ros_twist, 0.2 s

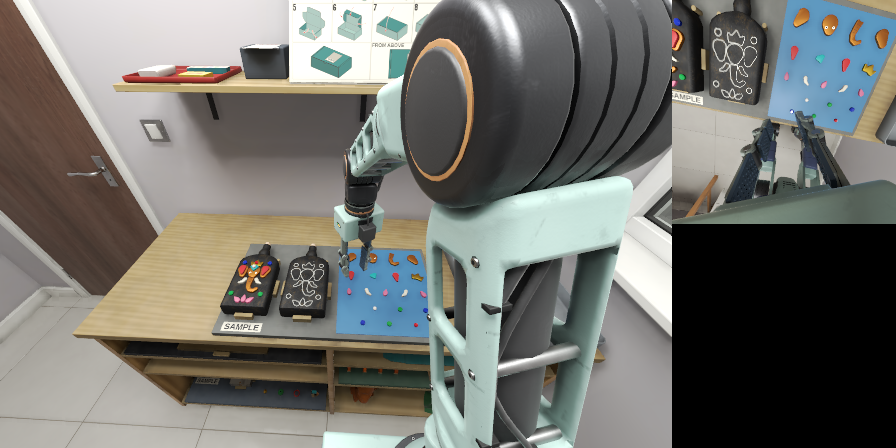R 435 112 239, -1 0 -100, 46 -89 -1, 41. Base. Camera 5 140 734, 77 4 -64, 5 -100 0

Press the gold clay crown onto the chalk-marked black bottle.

twist: {linear: {x: 0.113, y: -0.183, z: -0.095}, angular: {x: 0.02, y: -0.01, z: 0.49}}
gripper: {position: 0.041}
cmd_vel: {linear: {x: 0.000, y: 0.000}, angular: {z: 0.00}}
